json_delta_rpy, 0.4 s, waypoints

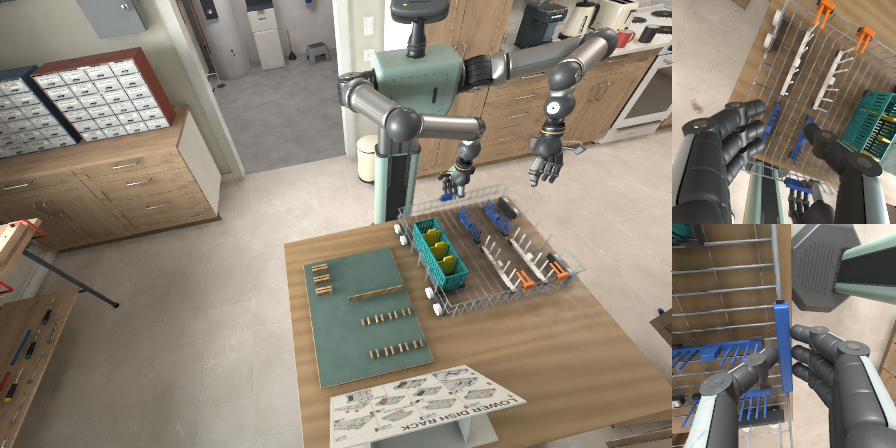R 314 142 118, -8 -2 -100, -98 -17 8, 11, tips 0 -14 144, 23 15 146, 0 15 147, -23 15 147. L 474 344 300, 28 1 -96, 48 -87 13, 40, tips 0 30 145, 23 -28 147, 0 -28 147, -23 -28 147. Base. Camera 1203 -324 1014, -66 -3 -75, 7 99 -10

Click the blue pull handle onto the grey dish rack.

{"right": {"position": {"x": -10.5, "y": -5.7, "z": 57.0}, "rotation": {"roll": 0.2, "pitch": -0.3, "yaw": 0.0}, "grip": 0.33, "thumb": {"thumb_x": 0.0, "thumb_y": -17.7, "thumb_z": 1.2}, "index": {"index_x": 0.0, "index_y": 15.4, "index_z": 0.0}, "middle": {"middle_x": 0.0, "middle_y": 15.4, "middle_z": 0.0}, "ring": {"ring_x": 0.0, "ring_y": 15.2, "ring_z": 0.0}}, "left": {"position": {"x": 0.1, "y": -0.3, "z": 0.0}, "grip": 0.32, "thumb": {"thumb_x": 0.0, "thumb_y": 0.1, "thumb_z": -0.1}, "index": {"index_x": 0.0, "index_y": -0.3, "index_z": 0.1}, "middle": {"middle_x": 0.0, "middle_y": -0.1, "middle_z": -0.1}, "ring": {"ring_x": 0.0, "ring_y": -0.1, "ring_z": -0.1}}, "base": {"forward": 0.0, "left": 0.1, "turn_left": 0.0}}
